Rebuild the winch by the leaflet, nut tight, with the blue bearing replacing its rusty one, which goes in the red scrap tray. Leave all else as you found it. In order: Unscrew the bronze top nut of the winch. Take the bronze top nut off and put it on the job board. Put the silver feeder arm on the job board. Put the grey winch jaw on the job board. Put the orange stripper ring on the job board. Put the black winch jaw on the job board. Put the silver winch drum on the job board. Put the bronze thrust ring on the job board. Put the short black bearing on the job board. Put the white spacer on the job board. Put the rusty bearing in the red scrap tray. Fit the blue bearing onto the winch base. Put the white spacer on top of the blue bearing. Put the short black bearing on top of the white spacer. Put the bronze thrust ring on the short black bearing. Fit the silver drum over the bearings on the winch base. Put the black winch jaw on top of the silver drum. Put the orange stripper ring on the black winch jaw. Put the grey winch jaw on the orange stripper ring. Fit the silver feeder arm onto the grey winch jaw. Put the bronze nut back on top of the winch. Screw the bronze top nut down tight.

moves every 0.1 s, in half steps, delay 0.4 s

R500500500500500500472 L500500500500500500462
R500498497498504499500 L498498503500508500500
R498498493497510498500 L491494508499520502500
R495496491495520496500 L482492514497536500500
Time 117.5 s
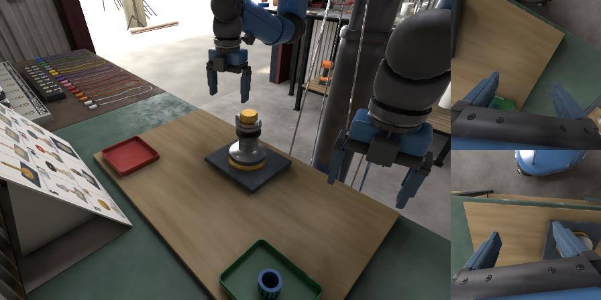C537 R497582420500600500584500446094e548548477 L553581326500600500584500446094e607535384

R493496487494528495500 L472490519494554501500
R492494481492536494500 L470486522494564501500
R489494479492542491500 L470486525494566501500
R488492476490544490500 L469486527494568501500
R488490476491546488500 L469486527494570501500
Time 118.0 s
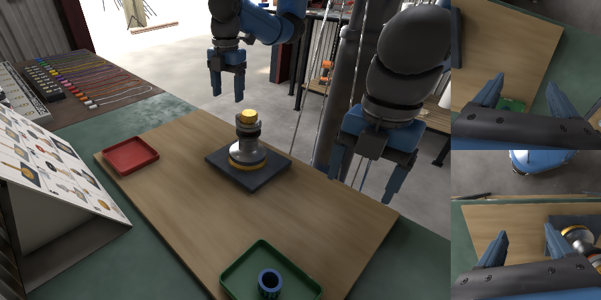C537 R497581418502600497578497437066e547548476 L551580328499600498571499430070e606535385

R487488477493546489500 L471486528494568501500
R487488477494544488500 L471484528493568499500
R486488479493544487500 L471484528494568498500
R484486478491544485500 L472486529494568498500
R486486479494544485500 L471486531491568498500
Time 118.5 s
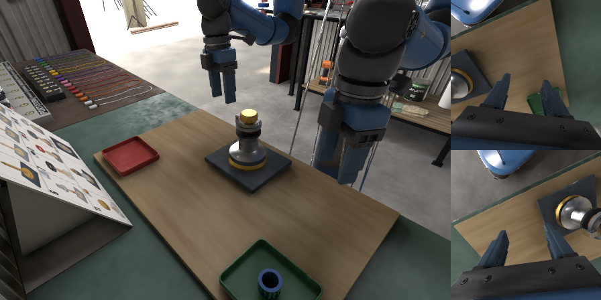C537 R493579412508599487545485412066e544548472 L542577335496600494514495401056e604536388

R485484481494544485500 L473486532491568498500
R485484481495542484500 L474486533491568498500
R485484481493542482500 L475484532491568498500
R482482481495544481500 L475484532491568495500
R483480482496542479500 L474484533490568497500
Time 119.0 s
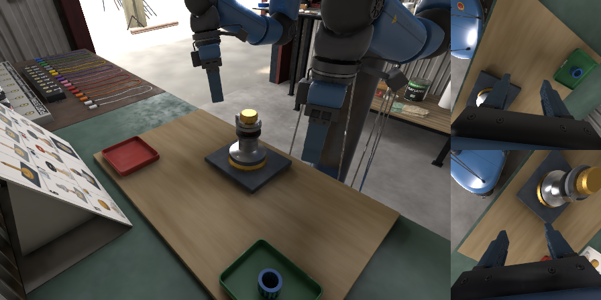C537 R490576406513596477503476403066e539547469 L534573343493599490451488413056e602536392

R483480482496542479500 L476486534490568497500
R482480484498542480500 L477486536490566497500
R481478485498542480500 L477484536490566497500
R481476485497540478500 L479484534488568496500
R481478485496540476500 L479484534486568495500
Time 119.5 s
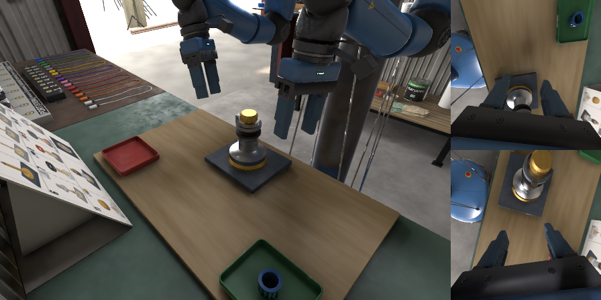C537 R485571401519592466460475412066e534546466 L527568352488599487409484462056e600536396

R481478485497540475500 L479484537486566495500
R481478488498536476500 L481486538488566496500
R483478489499532479500 L482486537488566496500
R486482492498526483500 L485486529488554496500
R492486494500518487500 L490490523491540498500
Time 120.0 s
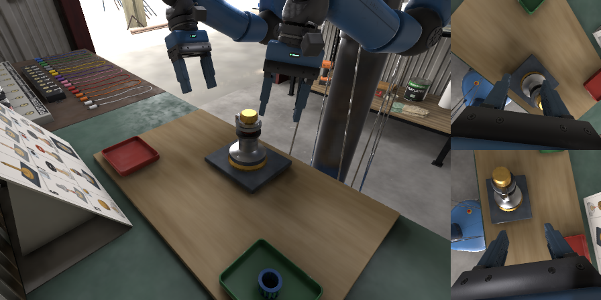C537 R479564396523586454422488438066e528545463 L520564363483597485406489532056e598537401

R497492498501510493500 L495494514496524499500
R498496499
hold
hold
hold
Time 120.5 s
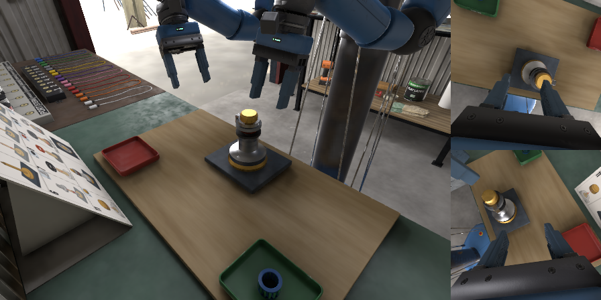C537 R476560394525582449410500456066e524544462 L517561370479597484428496570056e598537403

B501503494
B503511480
B506521463
B509529449
B510533442
B510533443
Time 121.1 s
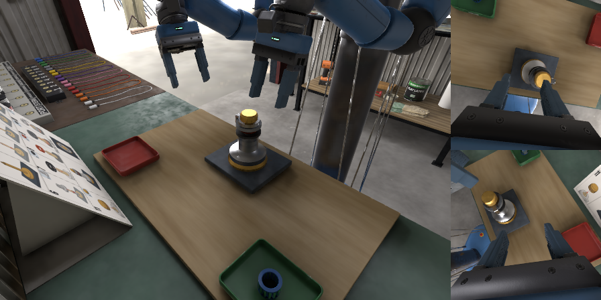C537 R475560395524582448409500458066e525543463 L516561371479597485430496572056e598537402

R501500498500502500500 B509528451
B506520464
B503509482
hold
hold
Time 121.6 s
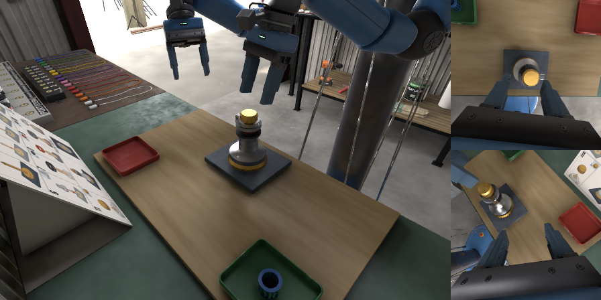C537 R475560407515582445403500474066e535543464 L511561375477597489444496583056e596537393

hold
hold
hold
hold
hold
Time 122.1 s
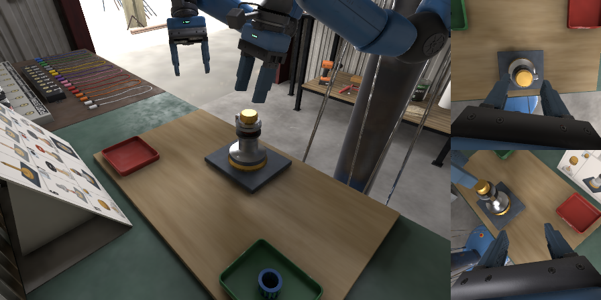C537 R474560412511582444402500482066e539544465 L508561378476597490450496586056e595537390

hold
hold
L497512501502500494500
L496524498505500489500
L499530497507500483500
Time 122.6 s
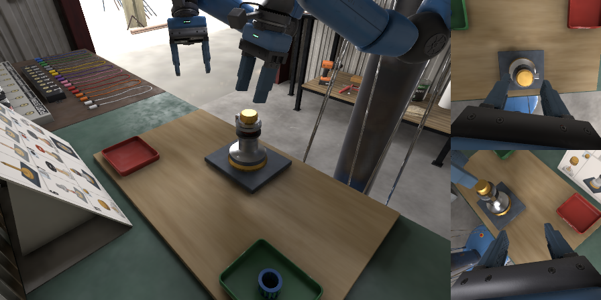C537 R475560411511582444402500482066e539544465 L508561377476597490450496586056e595537390

L501530498508500482500
L500526500507500483500
L502522501506500485500
L503516503505500489500
L504514502504500491500
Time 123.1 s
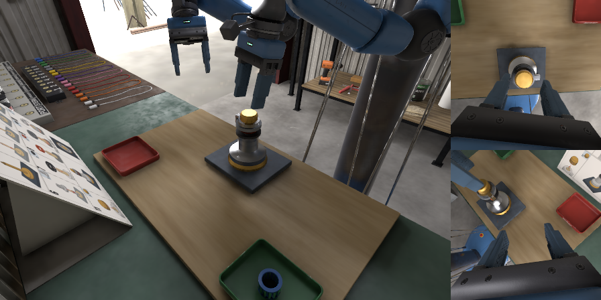C537 R475560411511582444402500482066e539544465 L508566377485599494449498586056e591534388

L502514501503500493500
L503512499502500494500
L502510501502500496500
L502508501501500498472
hold
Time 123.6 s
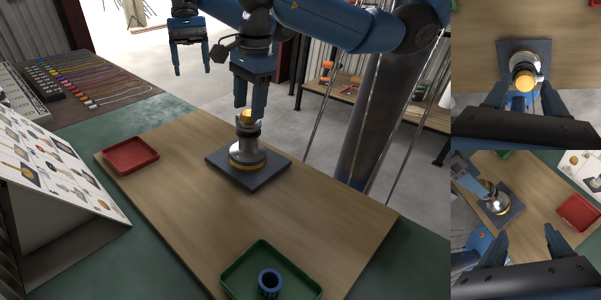C537 R475560411511582444402500482066e539544465 L508572378497600499449500586056e587532387

hold
L500500500
hold
hold
L499500502501492498500
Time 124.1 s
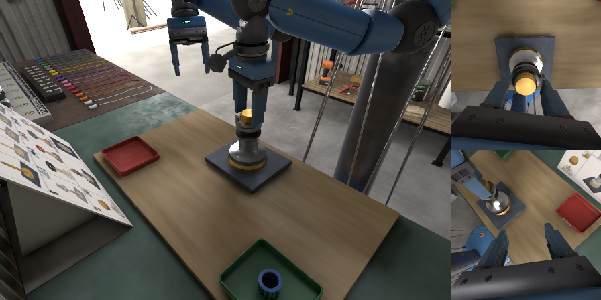C537 R475560411511582444402500482066e539544465 L508574378500600500449500586056e586531387

L499500502500452500500
L500500500500406500500
L500500500500384500500
L499500502500380500500
L499500502500380500500
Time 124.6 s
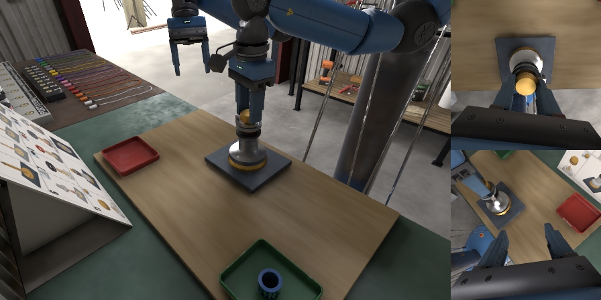C537 R475560411511582444402500482066e539544465 L508574378500600500447500585039e586531387

L499500502500382500500
L499500502500382500500
L499500502500382500500
L499500502500382500500
L499500502500382500500
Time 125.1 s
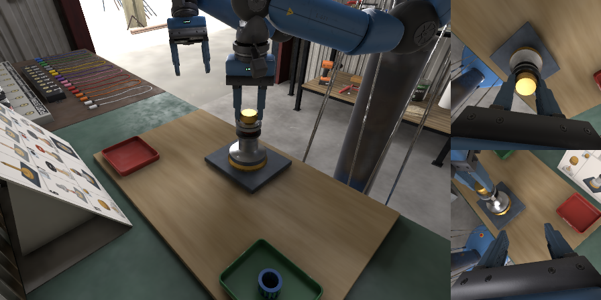C537 R475560411511582444402500482066e539544465 L508574378500600500400500500039e586531387

L499500502500382500500
L499500502500380500500
L499500502500382500500
L499500502500382500500
L499500502500382500500
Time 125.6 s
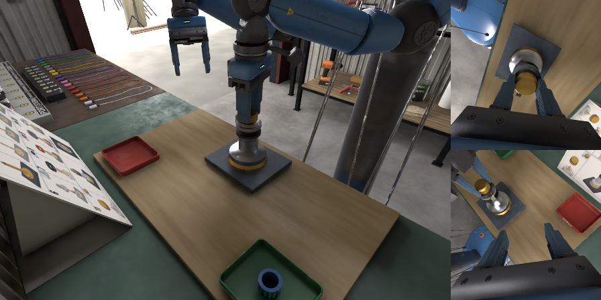C537 R475560411511582444402500482066e539544465 L508574378500600500456500410039e586531387

L499500502500382500500
L500500500500380500500
L500500500500382500500
L500500500500382500500
L499500502500382500500
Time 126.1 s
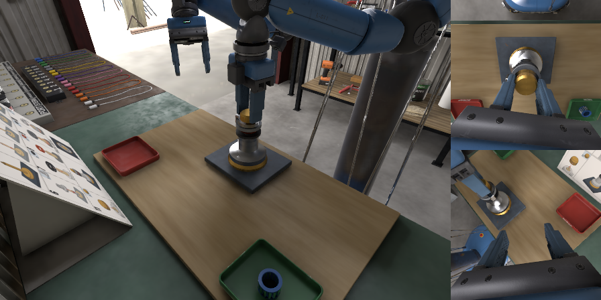C537 R475560411511582444402500482066e539544465 L508574378500600500570500429039e586531387

L499500502500382500500
L500500500500382500500
L500500500500382500500
L500500500500388500514
L500500500500430500509
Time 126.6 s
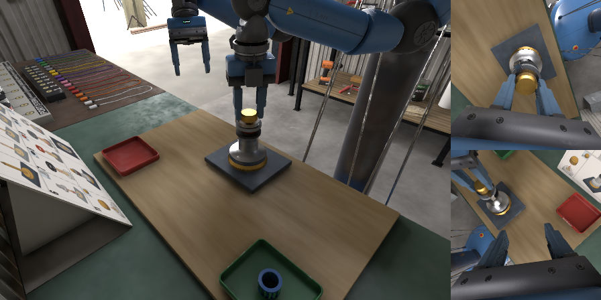C537 R475560411511582444402500482066e539544465 L508574378500600500595500533039e586531387

hold
hold
L499500502500500500500
hold
L500500500500508500500
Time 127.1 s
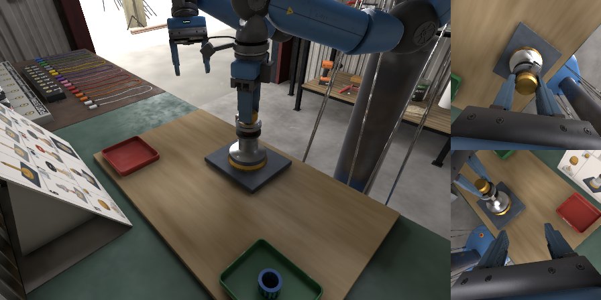C537 R475560411511582444402500482066e539544465 L508574378500600500536500593039e586531387

L501500498500550500500
L501498498500594500500
L500498500500614500500
L500500500500618500500
L500500500500618500500
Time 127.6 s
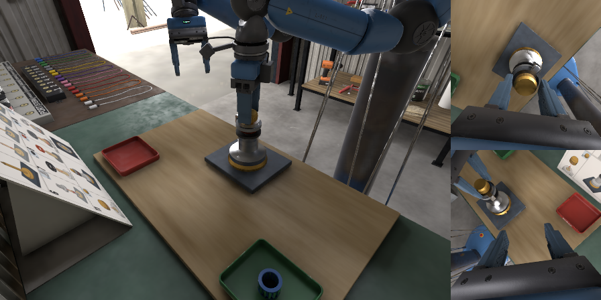C537 R475560411511582444402500482066e539544465 L508574378500600500538500592048e586531387

L502500501500618500500
L502500501500620500500
L500500500500618500500
L500498500500618500500
L500498500501618498500
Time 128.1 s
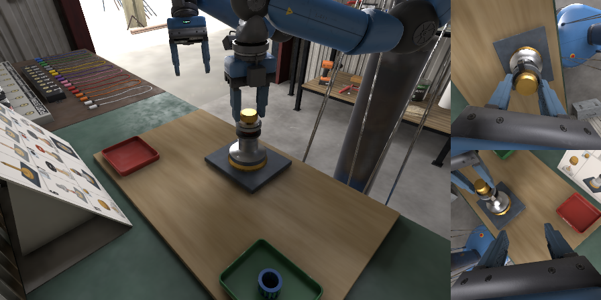C537 R475560411511582444402500482066e539544465 L508574378500600500599500517048e586531387

L500500500501618498500
L500500500500618500500
L502500501500618500500
L502498501500618500500
L500498500500618500500
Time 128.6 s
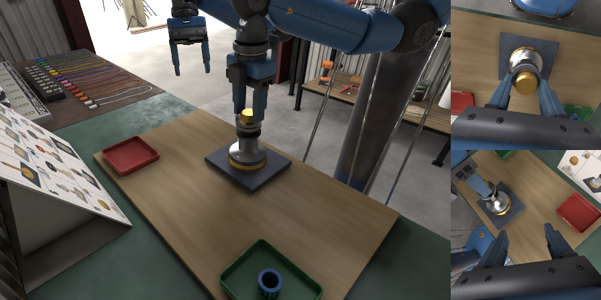C537 R475560411511582444402500482066e539544465 L508574378500600500548500412048e586531387

L500500500500618500500
L500500500500618500500
L500500500500618500500
L500500500500618500500
L500500500500618500500
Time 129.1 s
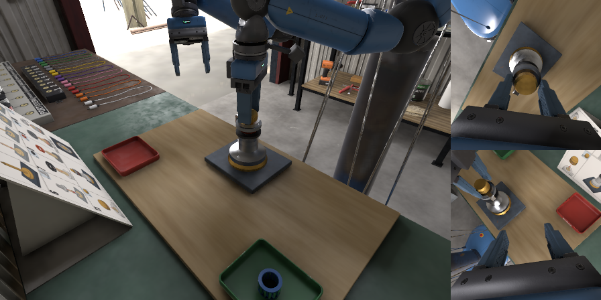C537 R475560411511582444402500482066e539544465 L508574378500600500442500419048e586531387

L502498501500618500500
L502498501500618500500
L500500500500618500500
L500500500502610501480
L500500500502568501500
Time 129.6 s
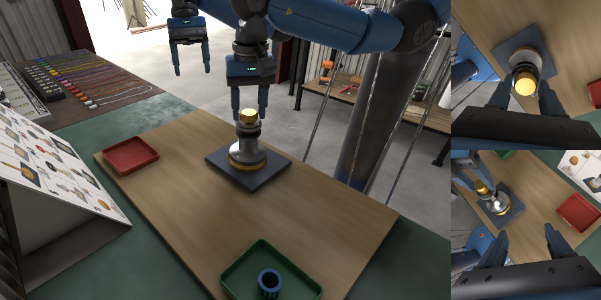C537 R475560411511582444402500482066e539544465 L508574378500600500401500517048e586531387

L500500500500524500500
hold
hold
hold
L500500500500450500500
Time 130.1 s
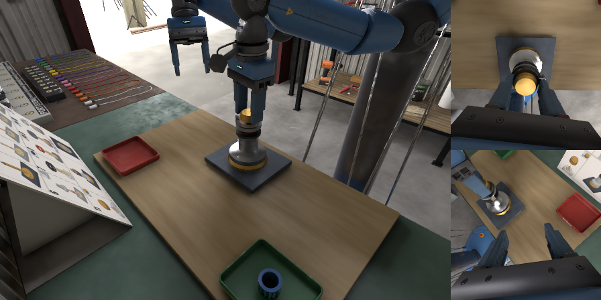C537 R475560411511582444402500482066e539544465 L508574378500600500449500586040e586531387

L500498500500400500500
L499498502500384500500
L499498502500382500500
L499500502500382500500
L499500502500382500500
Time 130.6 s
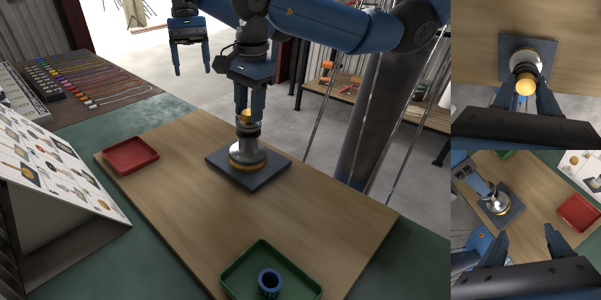C537 R475560411511582444402500482066e539544465 L508574378500600500429500570039e586531387

L499500502500382500500
L499500502500382500500
L499500502501382498500
L499500502501382498500
L499500502500382500500
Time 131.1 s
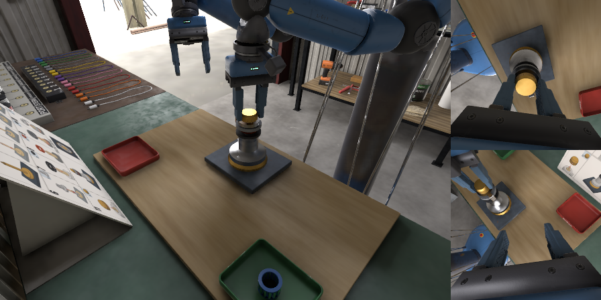C537 R475560411511582444402500482066e539544465 L508574378500600500410500457039e586531387

L499500502500382500500
L497500501500382500500
L497500501500382500500
L497500501500380500500
L498500499500380500500
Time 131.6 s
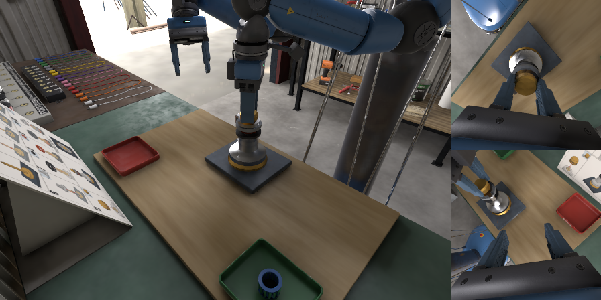C537 R475560411511582444402500482066e539544465 L509574378500600500489500401039e586531387

L498500499500382500500
L498500499500382500500
L498500499500382500500
L500500500500382500500
L500500500500382500500
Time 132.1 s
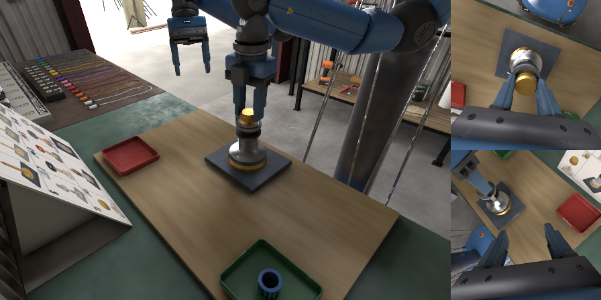C537 R475560411511582444402500482066e539544465 L509574378500600500585500447039e586531387

L500500500500380500500
L500500500500382500500
L500500500500390500514
L500500500500432500509
L500500500500476500500
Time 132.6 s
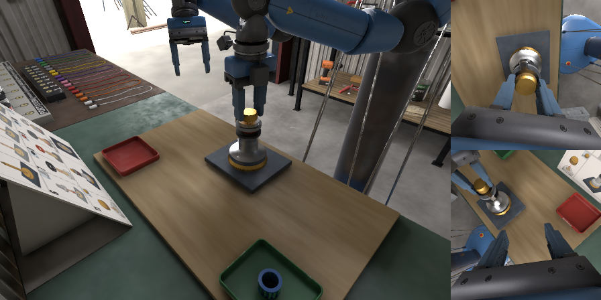C537 R475560411511582444402500482066e539544465 L508573378500600500578500562039e586531387

hold
hold
hold
L500498500500508500500
L500498500500550500500
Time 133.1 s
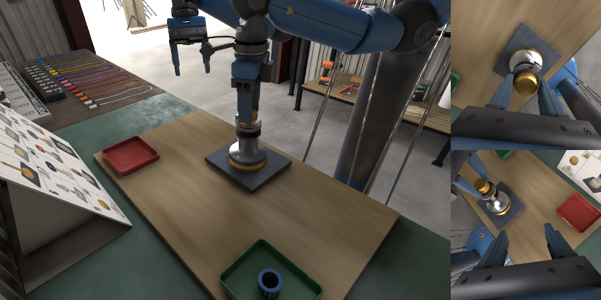C537 R475560411511582444402500482066e539544465 L508573378500600500536500593053e586531387

L500500500500594500500
L502500501500614500500
L502500501500618500500
L500500500500618500500
L500500500500618500500
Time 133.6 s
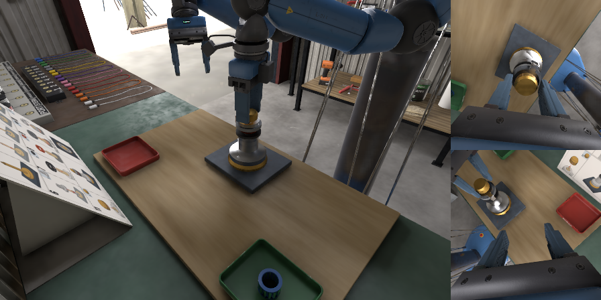C537 R475560411511582444402500482066e539544465 L508573378500600500559500581048e586531387

L500498500500618500500
L500498500500618500500
L500500500500618500500
L500500500500618500500
L502500501500618500500
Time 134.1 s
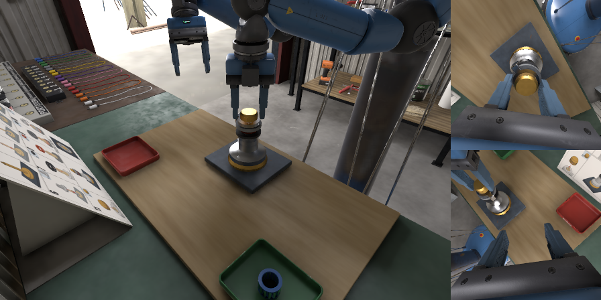C537 R475560411511582444402500482066e539544465 L508574378500600500599500483048e586531387

L502498501500618500500
L500500500500618500500
L500500500500618500500
L500500500500618500500
L500498500500618500500
